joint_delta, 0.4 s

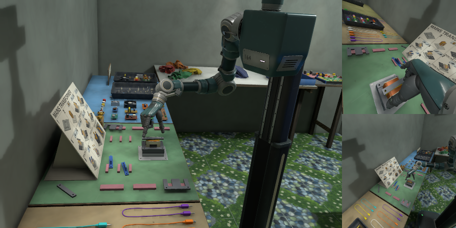R joints -24 26 17 110 64 -59 -29, 368 -256 103, 2 30 -95, 94 32 12, 71, tips 15 -12 123, 15 106 124, 6 43 74, -10 40 66, -22 39 60. Torso joints 870. Base. Camera 897 803 644, -47 -81 -35, -88 48 7

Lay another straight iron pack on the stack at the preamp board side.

R477394549549381523697499t500501500i500500500m500500500r500500500l500500500 B500500500
